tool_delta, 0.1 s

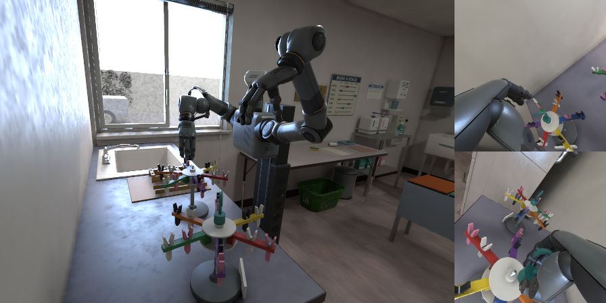R -134 276 870, 0 100 -2, 14 -2 -99, 20, tips 16 28 123, 25 65 125, 6 66 124, -14 59 121. L 94 76 586, 0 100 0, 90 0 44, 96, tips 17 13 122, 29 -106 123, 6 -107 125, -18 -107 121. Base. Camera 535, 2 28 96, 100 -6 0

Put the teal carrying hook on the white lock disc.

R511512509499500489485t503523492i499484495m500493497r500500500 L501500500 B500500500
